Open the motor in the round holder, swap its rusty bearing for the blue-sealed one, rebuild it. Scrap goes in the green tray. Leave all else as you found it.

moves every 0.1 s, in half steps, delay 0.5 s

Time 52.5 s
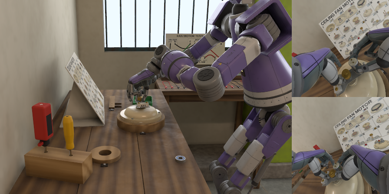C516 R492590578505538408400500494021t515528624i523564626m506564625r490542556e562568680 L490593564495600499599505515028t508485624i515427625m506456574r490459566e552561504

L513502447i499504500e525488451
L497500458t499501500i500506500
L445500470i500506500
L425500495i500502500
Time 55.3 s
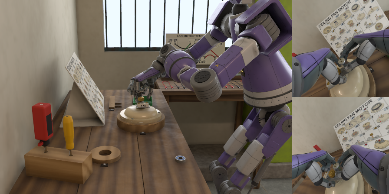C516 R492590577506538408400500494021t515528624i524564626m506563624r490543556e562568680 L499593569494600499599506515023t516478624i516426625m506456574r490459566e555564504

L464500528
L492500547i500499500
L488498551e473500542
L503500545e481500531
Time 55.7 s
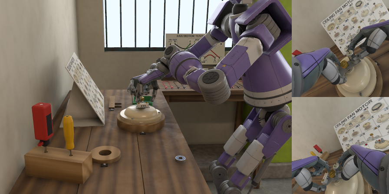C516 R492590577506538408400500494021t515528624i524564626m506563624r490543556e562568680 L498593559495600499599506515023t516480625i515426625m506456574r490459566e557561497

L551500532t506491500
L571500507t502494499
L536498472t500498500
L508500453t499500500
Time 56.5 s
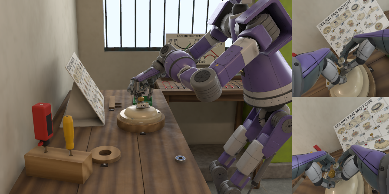C516 R492590577506538408400500494021t515528624i524564626m506563624r490543556e562568680 L499593569494600499599506515023t516479624i515425626m506456574r490459566e555563503

L462500526i500500501e474496530
L495502546i500499500e478506539
L488498554
L492498534t506498500
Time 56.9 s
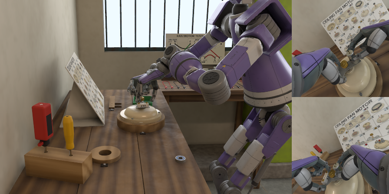C516 R492590577506538408400500494021t515528624i524564626m506563624r490543556e562568680 L498593560495600499599505515023t515479625i515427625m506456574r490459566e557561497

L518498496t507492499
L535498474t502493499
L526498480t501494499
Lt499498500
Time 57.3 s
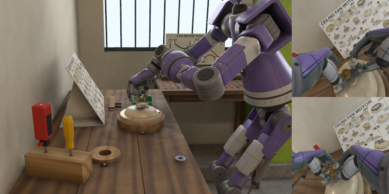C516 R492590577505538408400500494021t515528624i524564626m506563624r490543556e562568680 L490593566495600499599505515031t510487625i515427625m506456574r490459566e552561504

Lt498501500
hold
hold
Lt499499500i500502500
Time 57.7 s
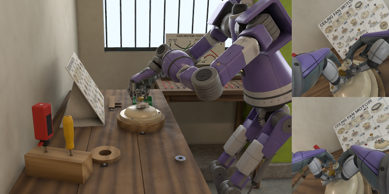C516 R492590577506538408400500494021t515528624i524564626m506563624r490543556e562568680 L494592564494600499599506515022t517478624i515427625m506456575r490459566e554561502

Lt500496500i500504500
hold
Lt500497500i500504500
Lt500497500i500504500
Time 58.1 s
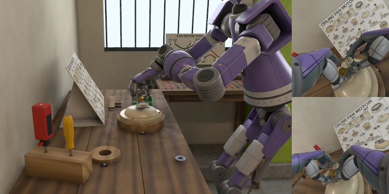C516 R492590577506538408400500494021t515528624i524564626m506563624r490543556e562568680 L494593564495600499599505515023t516479624i515427625m506456575r490459566e554561502

Lt500502500
Li500504500
Li500504500
Li500504500
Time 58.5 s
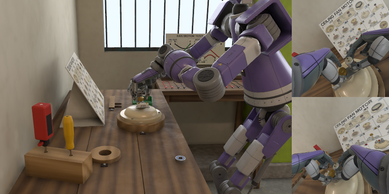C516 R492590577506538408400500494021t515528624i524564626m506563624r490543556e562568680 L494593564495600499599505515018t515476624i515430625m506456574r490459566e554561502

Li500504500
Li500504500
Li500504500
Lt500499500i500501499
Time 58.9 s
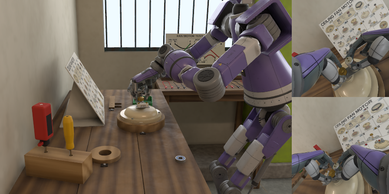C516 R492590577506538408400500494021t515528624i524564626m506563624r490543556e562568680 L494593564495600499599505515018t515477624i516434625m506456574r490459566e554561502

Lt500494499i500505498m500500499r500500499
Lt500489498i501510496m500500497r500500497
Lt501486497i502513496
Lm500500497r500500497
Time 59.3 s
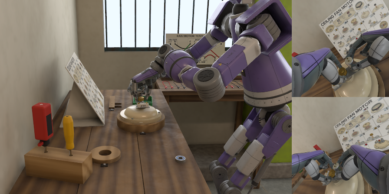C516 R492590577506538408400500494021t515528624i524564626m506563624r490543556e562568680 L494593564495600499599505515015t515477624i516438625m506456574r490459566e554561502

L500498500i502513496m500500497r500500497
L500496500m500500497
Lm500500497r500500497
L500494500m500500497r500499497
hold
L500490500m500500497r500499497
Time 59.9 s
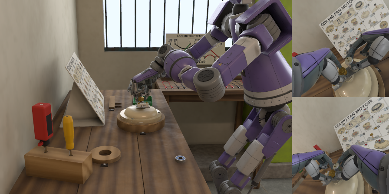C516 R492590577506538408400500494021t515528624i524564626m506563624r490543556e562568680 L494593564495600499599505515013t515475624i516439625m506456570r490459562e554561502

L502488501
L500486500m500500497r500499498
L500482500
L500480500
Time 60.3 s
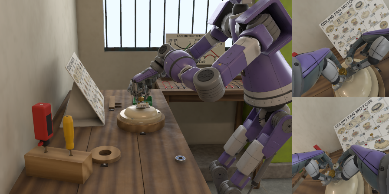C516 R492590577506538408400500494021t515528624i524564626m506563624r490543556e562568680 L494592564495600499599505515013t515475624i516440625m506456567r490459559e554561502

L500486500m500499498
hold
hold
hold
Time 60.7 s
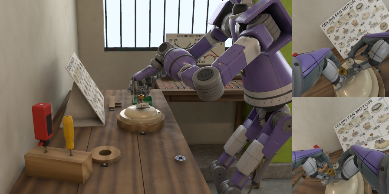C516 R492590577506538408400500494021t515528624i524564626m506563624r490543556e562568680 L494588564495600499599505515013t515475624i516440625m506456564r490457556e553560502

Rt501508499i500495499m500497500 L500476500
Rt500499500i500499500m500499500 L497456498
Ri500501500m500501500 L477462477500502500500
R499498504t500499500i499502500m500502500 L458492453e503478470
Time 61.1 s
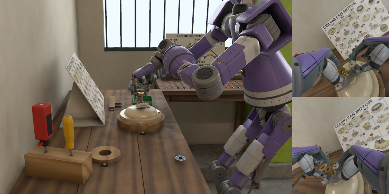C516 R492590577506538408400500494021t515528624i524564626m506563624r490543556e562568680 L494587564495600499599505515014t515475624i516440625m506455562r490457556e553560502

R497488530t500499500i500503500m500503500 L440518434500502500500
R496474560t500498500i500503500m500503500 L435534427
R495460579502500501500t500493500i500509500m500509500r500498504 L433542426500504500500
R495454579507498500500t500488499i500513499m500514500r500499505 L432542425
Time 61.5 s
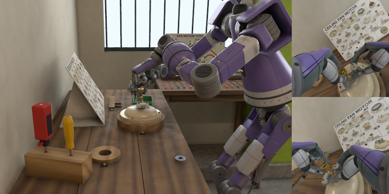C516 R492590577506538407400500494024t515525625i524565626m506564625r490543556e562568680 L491581561495600499599505514014t515475624i516440625m506455562r490457556e551557501

R493444568518496503500t500484499i500517499m500517500r500499505 L430542421502504501500
R493440555529492505500t500489500i500512500r500499506e495414539 L430542421
R494438544535492507500e496426528 L430542421500502503500
R493434542537492508500r500499504e497436520 L430542423499504502500
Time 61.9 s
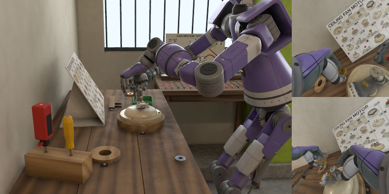C516 R491584590505539408400500494034t515522625i524571626m506570625r490542558e562558689 L478588547496600499599504512014t515475624i516440625m506455562r490457556e554555495

R494434541538492507500 L432548425
R494432541536492505500 L434556429
R492432540535492507500 L439562435500502503500
R492434540537492508500 L446566443
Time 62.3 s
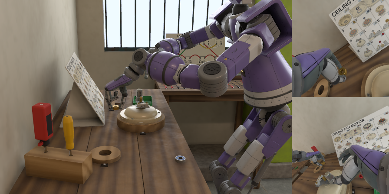C516 R490574600507554416401498490061t515509624i524585626m506584625r490541564e562541697 L465596532496600500599504511013t515475624i516440625m506455562r490457556e555554493

R493436538535492507500 L468562466500502503500
R492434540535492507500 L488556486
R492436540536492505500 L498544499
R493436538536492505500 L499532502
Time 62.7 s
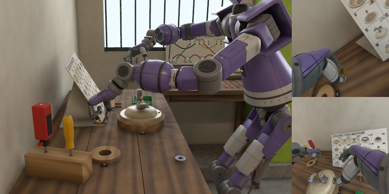C516 R489561609508574433401496484062t515508625i524586626m506585625r490540566e561531700 L452607517496600500600504508013t515475624i516440625m506455562r490457556e550553499

R493436538535492507500 L500518500
R493438538537492508500
R493438538537492508500
R492438537535492507500
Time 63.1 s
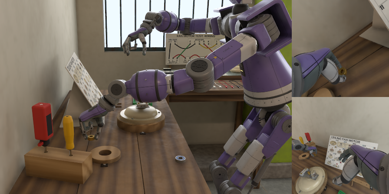C516 R487548619507589455403496478062t515508625i524586626m506585625r490540566e558524699 L448618513495600500600505507014t515475624i516440625m506455562r490457556e547554507

R493442535534494506500
R494450531529494505500
R497470518519496502500
R498488506
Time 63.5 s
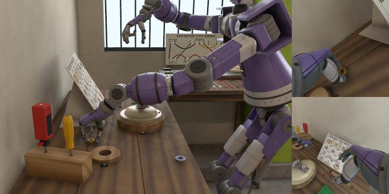C516 R485534629503598483405497470062t515508625i524586626m506585625r490540566e554517697 L447620513495600500600505507013t515475624i516440625m506455562r490457556e546555508

R499500502502500501500
hold
hold
Lt501491498i502510497
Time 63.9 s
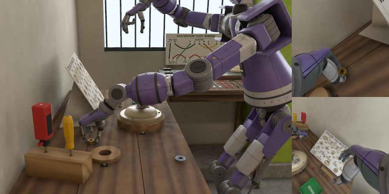C516 R485525635501600500406500467062t515508625i524586626m506585625r490540566e551511694 L447620513495600500600505507013t515475624i516440625m506455562r490457556e546555508

Lt500497499i500503499
Lt500501500i500499500
hold
Lt500502500i500499500
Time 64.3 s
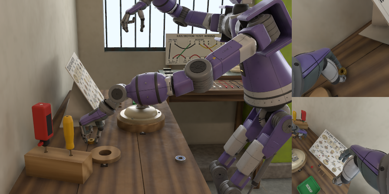C516 R484525635500600500406500467062t515508625i524586626m506585625r490540566e551511694 L447620513495600500600505507013t515475624i516440625m506455562r490457556e546555508

Lt500503500i500499499
Lt500508501i500493500m500500502r500501502
Lt500512501i500487500r500501505
Lt500513501m500501507r500502506
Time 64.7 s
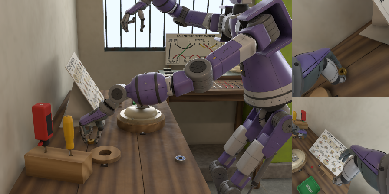C516 R484525635500600500406500467062t515508625i524586626m506585625r490540566e551511694 L447620513495600500600505507015t515476623i515437625m506455562r490457556e546555508

Lt500512501i500494500m500500506r500502506
Lt500510500m500500506r500501505
Lt500508500m500501505
Lm500501504r500500502
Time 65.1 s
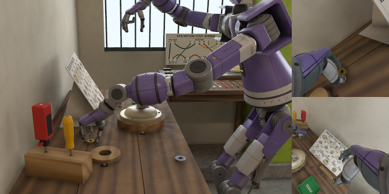C516 R484525635500600500406500467062t515508625i524586626m506585625r490540566e551511694 L447620513494600500600505507021t515479624i515431625m506455564r490458558e546555508

Lm500501503
Lt500503501r500500501
hold
Lt500502501
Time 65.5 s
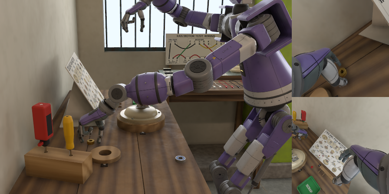C516 R484525635500600500406500467062t515508625i524586626m506585625r490540566e551511694 L447620513495600500600505507033t515488624i515424625m506456572r490460565e546555508

Lt500501500
L503494500
L502476501t499500500
L500460500t500497500
L500458500t500494500e501482478
L500472500t501494500e499486484
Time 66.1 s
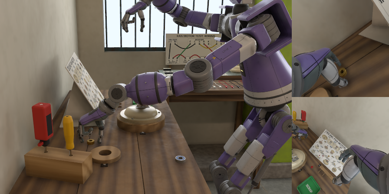C516 R484525635500600500406500467062t515508625i524586626m506585625r490540566e551511694 L447619513495600500600505507033t515488625i515424625m506457574r490460566e546555508

Lt500495500
L500500500
hold
hold
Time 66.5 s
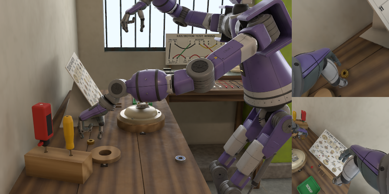C516 R484525635500600500406500467062t515508625i524586626m506585625r490540566e551511694 L448612513495600500600505507030t515485625i515424625m506457574r490460566e547553504

Lt500501500i500498501
Lt500509501i499489502
Lt500520501i500479501
Lt500526499i500475498
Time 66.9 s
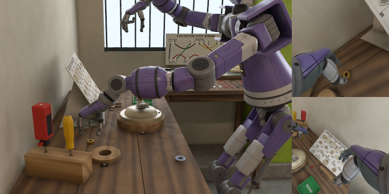C516 R484525635500600500406500467062t515508625i524586626m506585625r490540566e551511694 L447611513495600500600505508027t515482625i515424625m506457574r490460566e547552503

Lt500522497i501481496
hold
hold
hold
hold
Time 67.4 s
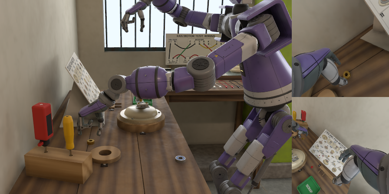C516 R484525635500600500406500467062t515508625i524586626m506585625r490540566e551511694 L447612513495600500600505508048t515495626i515408627m506457574r490460566e547552503

hold
hold
hold
hold
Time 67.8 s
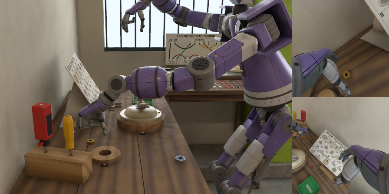C516 R484525635500600500406500467062t515508625i524586626m506585625r490540566e551511694 L448612513495600500600505507070t515512623i516398625m506457574r490460566e547552503

L510470510t500490502i499505501
L521436521t500484501i499510500
L528412526498498499500t500484499i499510500
L531404532t500489494i500506499
L538404539t500490487i500507491
L545412547501498498500t501490485i501511484
L556438558t501490488i501511483e509486479
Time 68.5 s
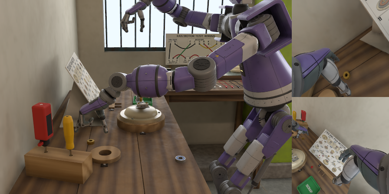C516 R484525635500600500406500467062t515508625i524586626m506585625r490540566e551511694 L450603516494600500600506508054t515501625i515407627m506457574r490460566e549551499

Re502492501 L569464571501496498500i502509489e509496485
L576486579500496497500i500503496
L579496581500496497500t501495499i501503499
L578500583t500498500i500501500
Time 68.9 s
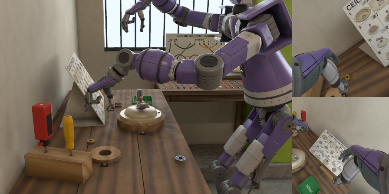C516 R484525635500600500406500467062t515508625i524586626m506585625r490540566e551511694 L457586523495600499599506509036t515488613i515417618m506457574r490460566e552548493

L578504583501496496500t500496499i500503499m500500498r500500498
L578508583t500498500i500503500m500500501r500499500
L576516579501496498500t500500499m500500499r500500499
L566520568t500501500m500500501r500500501e494522528
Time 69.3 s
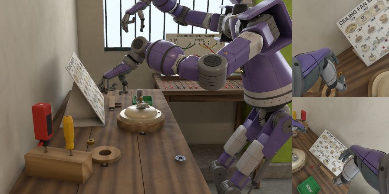C516 R484525635500600500406500467062t515508625i524586626m506585625r490540566e551510694 L474581540495600499599505512025t517480607i516425607m506457574r490460566e554549491

L551518552500498497500
L530510530t500497499i500504499m500500498r500500499
Lt500499500i500501500m500500501r500500501
Li500499500m500500501
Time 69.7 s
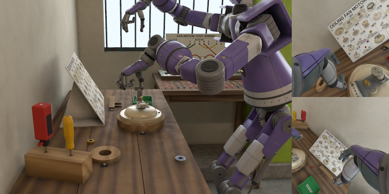C516 R484525635500600500406500467062t515508625i524586626m506585625r490540566e551510694 L490584557495600500599505514021t516478606i517428607m506457574r490459565e553554496

Lr500500501
hold
hold
L497528508
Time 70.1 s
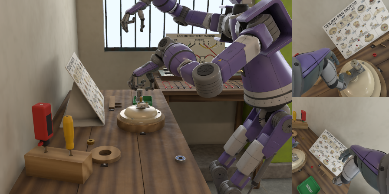C516 R484525635500600500406500467062t515508625i524586626m506585625r490540566e551510694 L495585562497600499599504515019t516477606i517430607m506457573r490460566e552557499

L495556514500502500500
L497560510
L499546504
L502532501
L501526498
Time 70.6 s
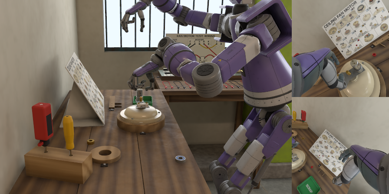C516 R484525635500600500406500467062t515508625i524586626m506585625r490540566e551510694 L495586562497600499599503515021t516478606i517428607m506457574r490460566e553557500

L500514500
hold
hold
hold
